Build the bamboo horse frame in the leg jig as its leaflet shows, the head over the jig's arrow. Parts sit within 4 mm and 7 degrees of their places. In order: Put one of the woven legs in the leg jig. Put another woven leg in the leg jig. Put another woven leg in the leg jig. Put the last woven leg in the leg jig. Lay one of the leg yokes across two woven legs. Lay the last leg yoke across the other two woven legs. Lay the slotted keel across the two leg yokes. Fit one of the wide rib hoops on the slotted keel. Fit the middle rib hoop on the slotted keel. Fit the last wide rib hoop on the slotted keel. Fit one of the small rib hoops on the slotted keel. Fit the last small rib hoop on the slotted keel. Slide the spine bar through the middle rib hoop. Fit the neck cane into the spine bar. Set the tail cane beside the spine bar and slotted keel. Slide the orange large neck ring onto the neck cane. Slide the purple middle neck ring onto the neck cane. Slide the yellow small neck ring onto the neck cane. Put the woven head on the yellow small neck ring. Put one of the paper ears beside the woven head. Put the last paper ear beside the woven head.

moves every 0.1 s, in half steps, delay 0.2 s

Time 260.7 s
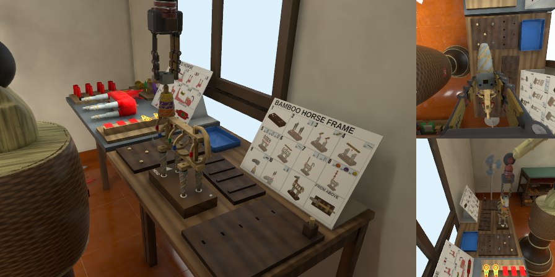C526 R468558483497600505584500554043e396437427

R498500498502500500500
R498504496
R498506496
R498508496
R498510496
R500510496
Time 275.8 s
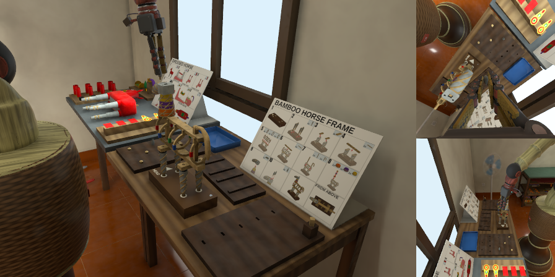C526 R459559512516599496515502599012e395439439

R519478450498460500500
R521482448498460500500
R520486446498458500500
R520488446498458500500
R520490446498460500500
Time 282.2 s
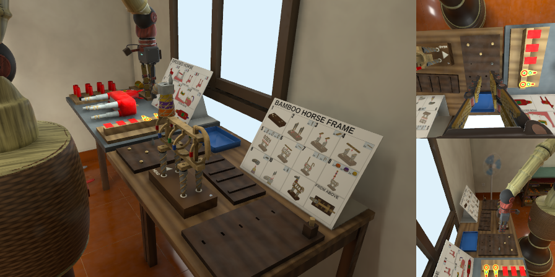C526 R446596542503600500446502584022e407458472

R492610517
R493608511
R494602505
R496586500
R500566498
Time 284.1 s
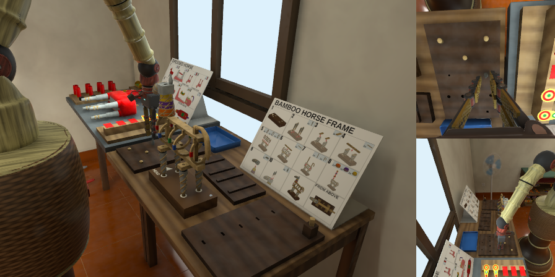C526 R444638547500600500445500584022e416485492

R500518496
R500506496
hold
hold
hold
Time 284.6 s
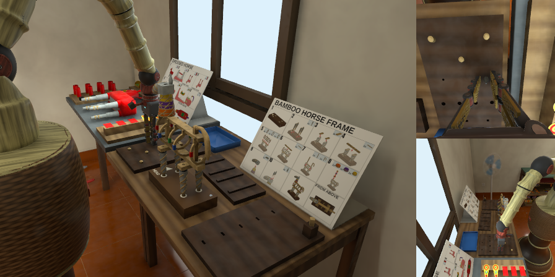C526 R444645547500600500445501584026e417489494

hold
R500496498500500500484
hold
hold
hold
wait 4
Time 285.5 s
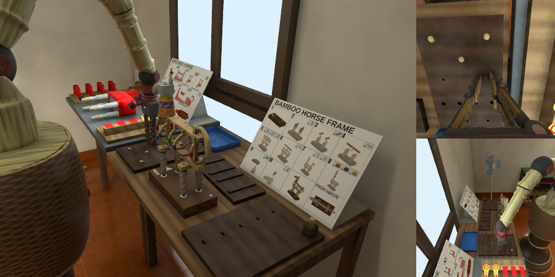C526 R444645547500600499445501584015e417489494

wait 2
R500494498
R500484498
R500468498
R500446498
R498426496
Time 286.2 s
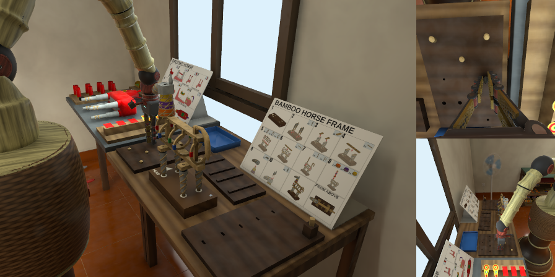C526 R444642547500600500445501584012e416487493

R499402494
R501388492
R505382489
R505382485
R506382481
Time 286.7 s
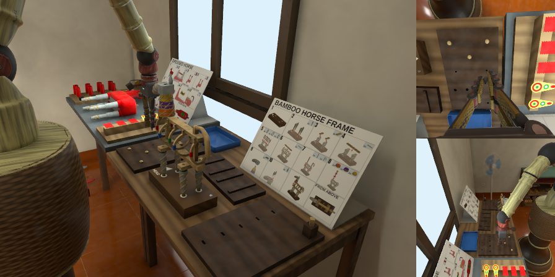C526 R444619545501600500445500584012e412471483

R507382475
R511384469
R512388461
R515390454498500500500
R516396446496500500500
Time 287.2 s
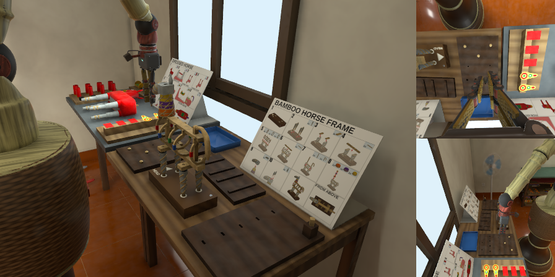C526 R447591539501600500445500584012e406455467

R519402436
R523408427496500498500
R525418417
R529426411
R532436402496500500500
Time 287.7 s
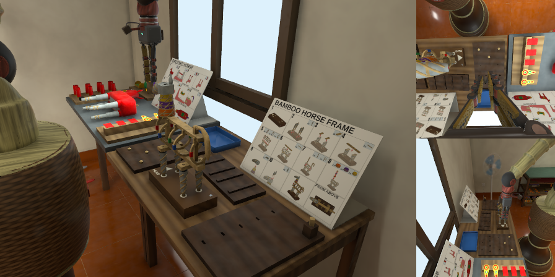C526 R451567523502600499445502584012e400443449

R534442400
R534446398496502498500
R533448396
R532452398496500498500
R530458400
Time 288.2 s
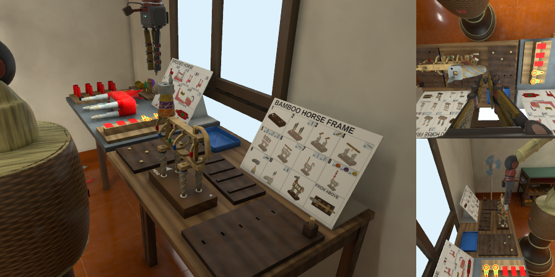C526 R459553499502600498446503584012e394436432

R527472415
R523486429
R515510454
R507528475
R501534490
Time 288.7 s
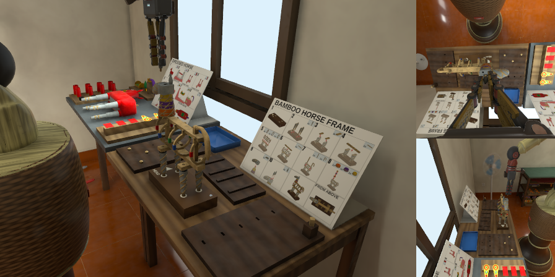C526 R466548480502600497446504584012e389434424

R500526496
R500512496
hold
hold
hold
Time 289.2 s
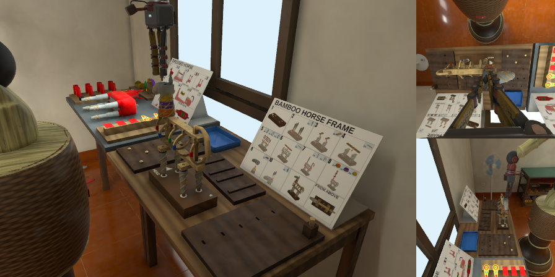C526 R466554479502600496446505584012e391435425

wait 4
R498500498
R498504498
R500508498
R500510498
R500510496
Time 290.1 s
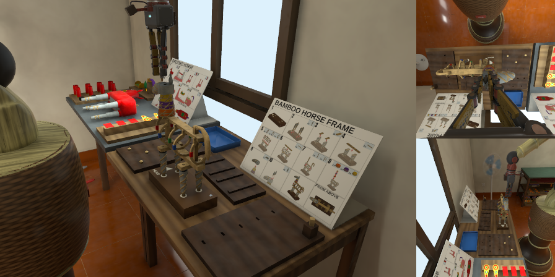C526 R466555479502600496446505584012e392436426

R500510496
R500510496
R498510498
R498508498
R500506498
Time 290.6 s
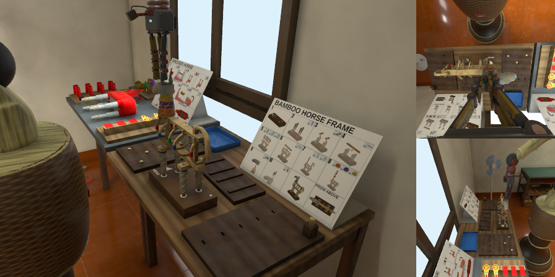C526 R466558479502600496446505584012e393436427

hold
hold
hold
hold
R498498496
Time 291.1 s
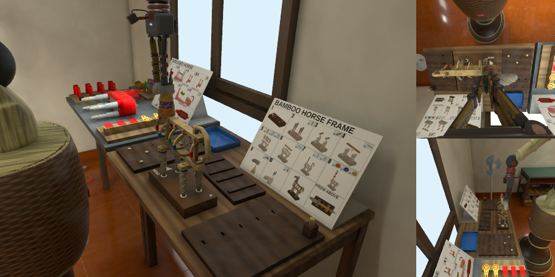C526 R466560479502600496446505584012e394436427

R498498496500500500517
hold
R500496498
hold
hold
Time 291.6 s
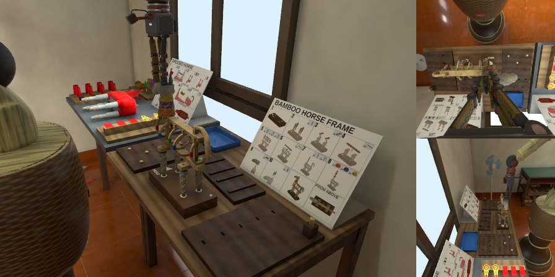C526 R466560479502600496446505584018e393436427

hold
R500488496
R500472496
R500446496
R500422496
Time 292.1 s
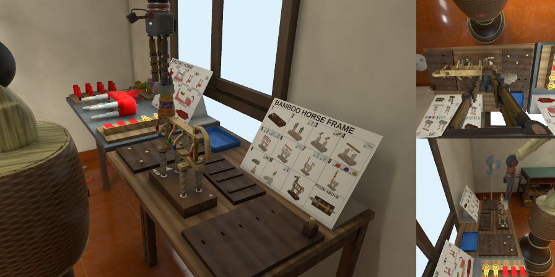C526 R466558479502600496446505584029e393436427

R503410490
R510408483
R515422474
R519438472
R515456474
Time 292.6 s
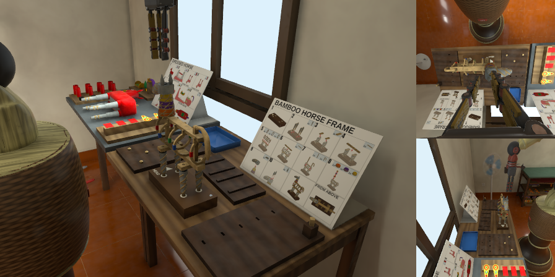C526 R467538476503600496446505584029e386433421

R510468481
R505480487
hold
hold
hold
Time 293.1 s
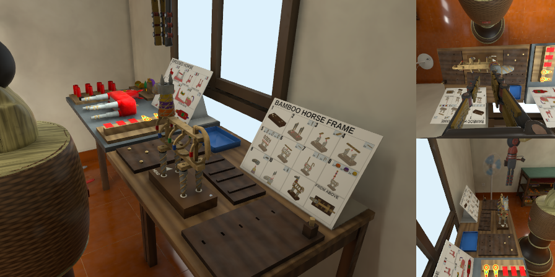C526 R470531473502600496446505584029e385432420

hold
hold
hold
hold
hold
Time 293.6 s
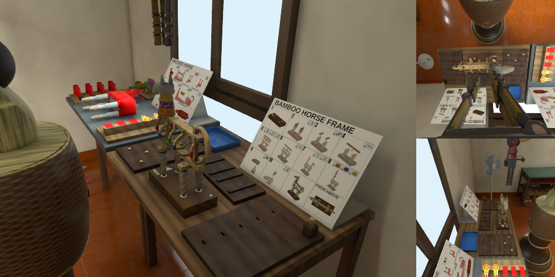C526 R470531473502600496446505584029e385433420

hold
hold
hold
hold
hold
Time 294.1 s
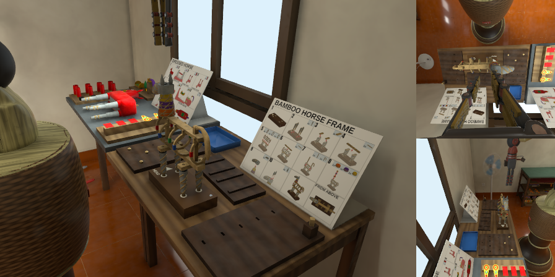C526 R470531473502600496446505584029e385433420

done
